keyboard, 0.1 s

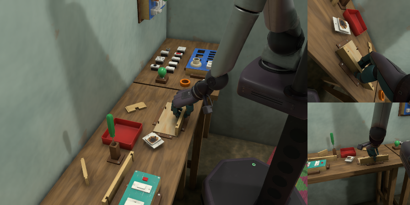R 105 647 784, 8 95 29, -99 4 14, 7, tips 16 36 124, 21 59 125, 5 56 125, -12 53 122, -28 55 110. Camera 682, -1 60 80, 100 2 0

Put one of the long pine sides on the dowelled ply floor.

> f2 x7 thumb -1 -1 1 index 0 -1 -1 middle 0 1 1
